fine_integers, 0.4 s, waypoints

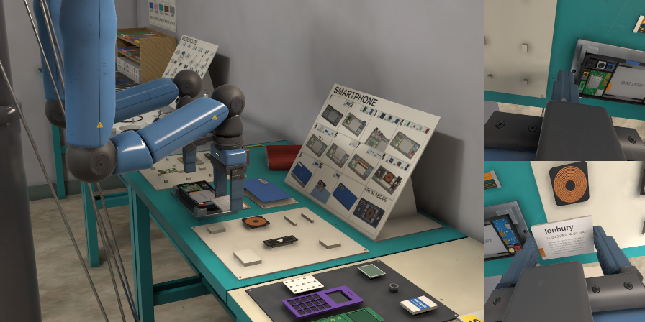R 350 -171 68, 0 0 -100, 0 -100 0, 78. L 356 104 57, 0 -1 -100, -1 -100 1, 0. Base. Camera -170 -1396 585, 39 87 -31, 91 -41 0
35020,-17101,6816,-31387,3,27,7831,35620,10365,5692,31365,-97,-45,0,0,0,0

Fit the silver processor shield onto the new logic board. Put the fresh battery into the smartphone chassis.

35049,-17104,6801,-31389,4,31,7600,37004,16831,6756,31402,-101,-12,31,13,9,1
